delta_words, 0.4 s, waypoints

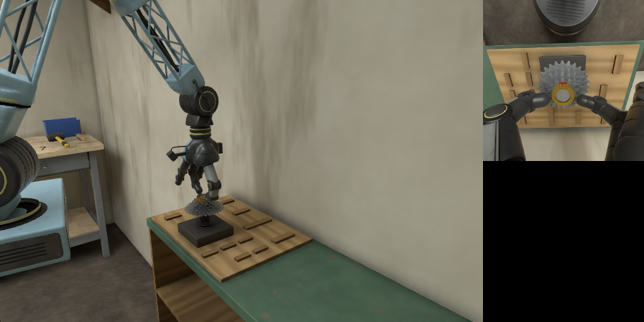R -117 369 922, 0 100 0, -52 0 85, 44, tips 0 -35 158, 30 125 157, 0 32 161, -30 123 159. Camera 505, 0 28 96, 100 2 0

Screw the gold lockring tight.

R left 1 ccw 42 open 1t500500500i500500500m500500500r500503498
